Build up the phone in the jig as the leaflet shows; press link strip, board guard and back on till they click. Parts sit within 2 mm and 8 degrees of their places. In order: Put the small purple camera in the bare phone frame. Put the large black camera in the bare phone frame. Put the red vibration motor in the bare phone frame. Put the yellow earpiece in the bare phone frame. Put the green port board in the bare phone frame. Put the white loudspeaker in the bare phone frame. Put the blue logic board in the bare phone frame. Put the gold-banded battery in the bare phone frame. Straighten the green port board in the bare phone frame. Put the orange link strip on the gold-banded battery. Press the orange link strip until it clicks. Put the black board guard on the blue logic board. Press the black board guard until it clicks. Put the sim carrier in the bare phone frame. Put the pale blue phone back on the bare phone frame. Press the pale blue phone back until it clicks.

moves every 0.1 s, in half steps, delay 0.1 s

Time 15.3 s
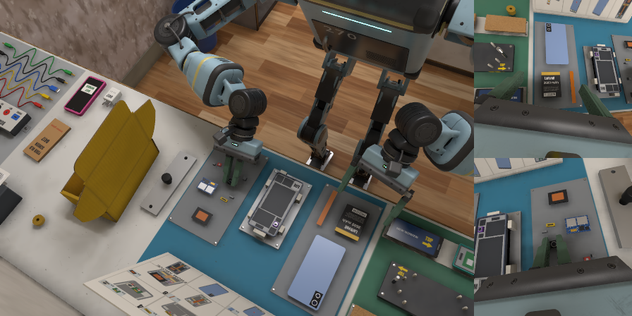C560 R472740367471576442410500544014e440702460 L549722339456576453427500568110e640718359

R531456457500504500500
R544474439500504500500
R552490429500504500500
R553496427500504500500
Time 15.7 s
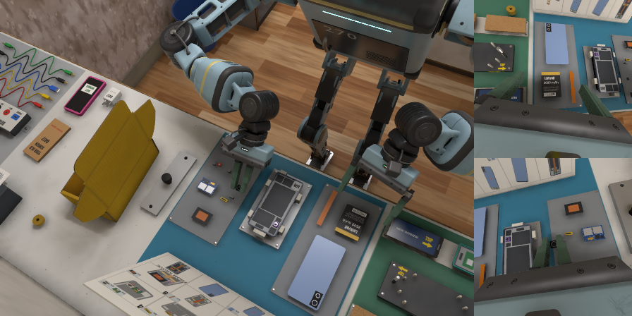C560 R480732356470576443411500546014e445698449 L549722339456576453427500568110e640718359

R552500429e560490431
R552502429499502502500
R548502434499504502500
R542504442
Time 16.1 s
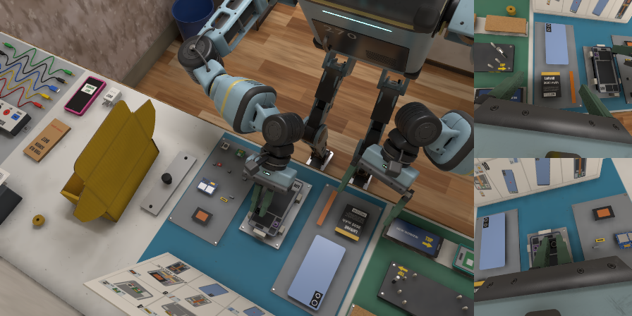C560 R492733341468576444413499549014e459697433 L549722339456576453427500568110e640718359

R530510459498502499500
R521516474
R510516487
R502510496
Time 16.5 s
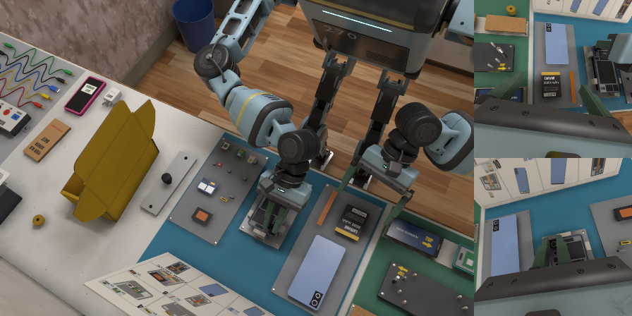C560 R498735333468576444413500550014e469697425 L549722339456576453427500568110e640718359

R498506499
hold
hold
R500504500
R500508500
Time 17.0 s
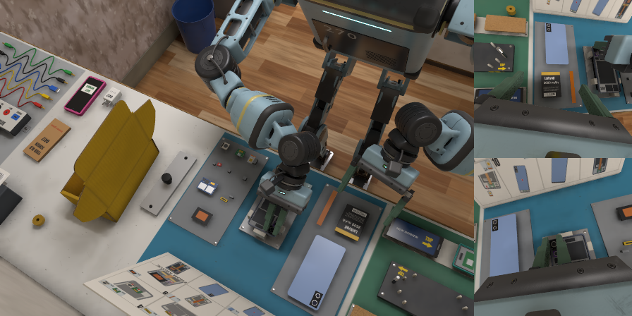C560 R498736332468576444413500550014e470698425 L549722339456576453427500568110e640718359

R500508500
R500506500
hold
R500502500
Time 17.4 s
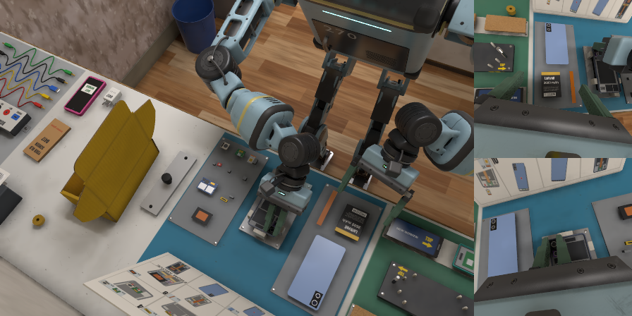C560 R498738332468576444413500550014e470699425 L549722339456576453427500568110e640718359

hold
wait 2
R501498503
R499494502
R500496500
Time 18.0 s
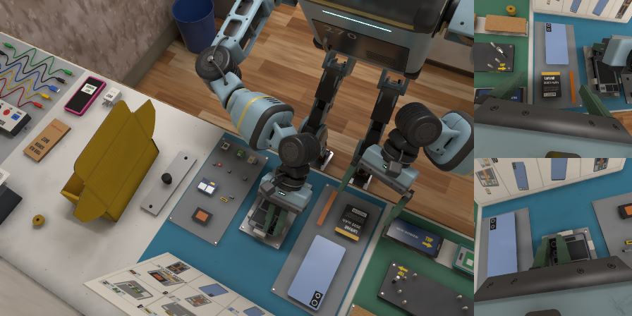C560 R498738332468576444413500550014e470699425 L549722339456576453427500568110e640718359

R500502500
R500506500
hold
hold
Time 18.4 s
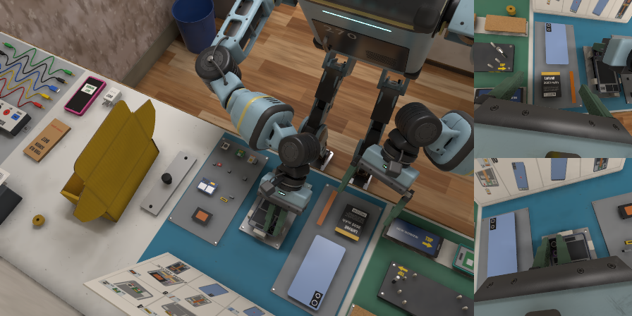C560 R498738332468576444413500550014e470699425 L549722339456576453427500568110e640718359

hold
R500500500500500500510
R500500500500500500504
hold
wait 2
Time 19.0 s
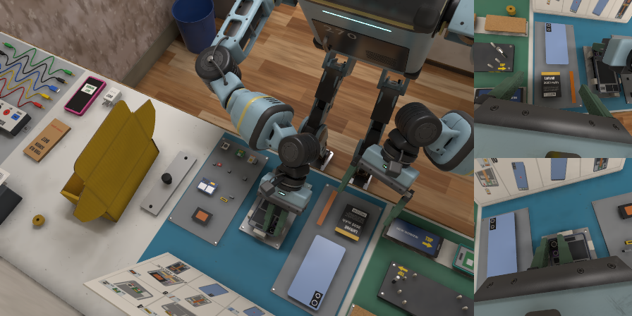C560 R498738332468576444413500550018e470699425 L549722339456576453427500568110e640718359

hold
R496486505500506500500
R489472515500516500512
R478472534500528500500
R466482550502540501500
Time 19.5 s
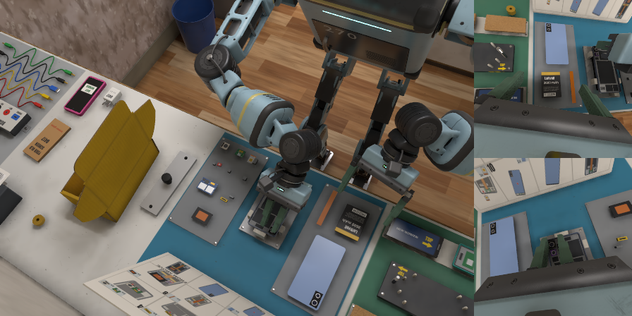C560 R496734335463576447418500557027e470698425 L549722339456576453427500568110e640718359

R456490561503546499500e482480505
R453496569501550498500e477464507
R450500572500554500500e476462509
R451500572500554500500e481464507
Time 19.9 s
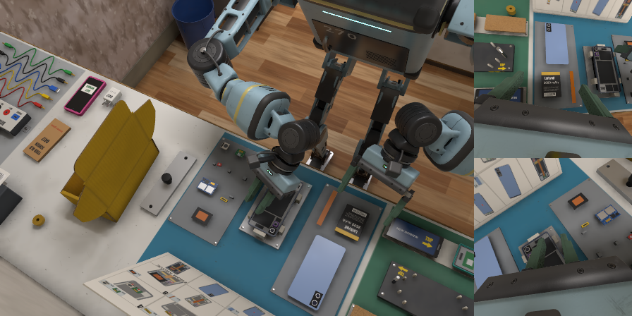C560 R486732349447577463443500582030e465694427 L549722339456576453427500568110e640718359

R451502574503554499500e480466511
R451498572503554499500e479462512
R451502572502554501500e482466511
R454502571500554500500e480468515
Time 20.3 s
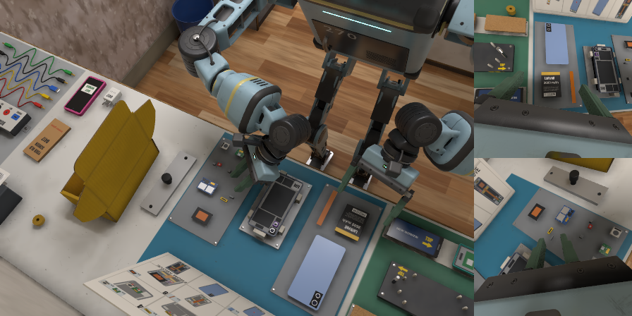C560 R476732365437577488480499598030e461686429 L549722339456576453427500568110e640718359

R454502571501554498500e475468521
R457508570501552498500e477472520
R464518560500546500500e484476515
R474530543500540500500e496480505
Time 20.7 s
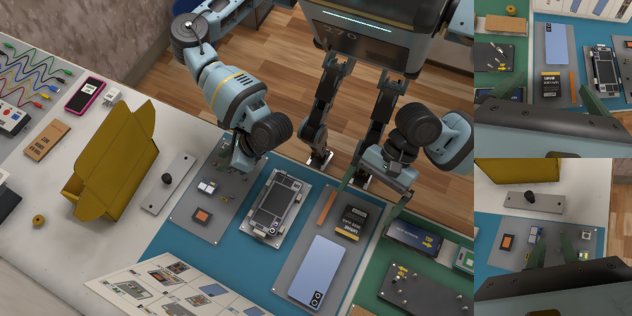C560 R466734380437577513520500598030e455679434 L549722339456576453427500568110e640718359

R484536526503530499500e503490497
R494530508500518500500e508496493
R499520502500508500500e508496493
R500510500e507490494
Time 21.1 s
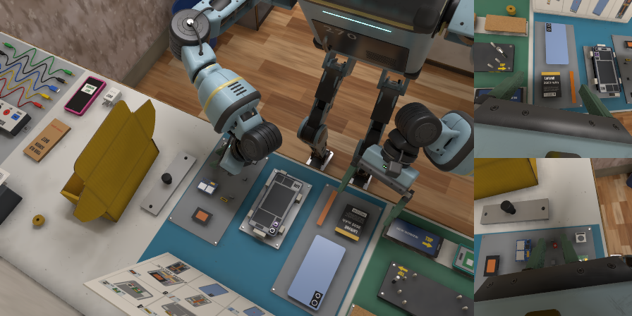C560 R463741385441577525538499592030e455677434 L549722339456576453427500568110e640718359

R500504500
hold
hold
hold
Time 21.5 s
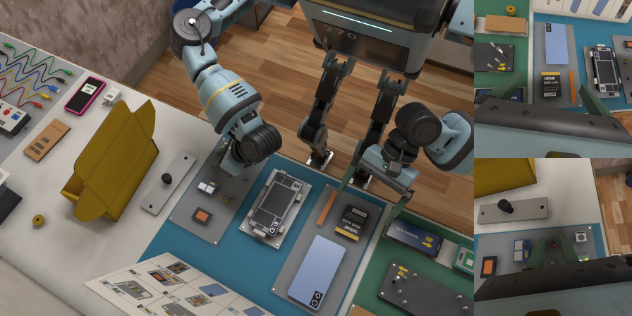C560 R463741385441577526539499592030e456675433 L549722339456576453427500568110e640718359

R500500500500502500497
R500504500500504500496
R500510500500506500497e507494494
R500512500e507492494
R500510500500502500497e507492494
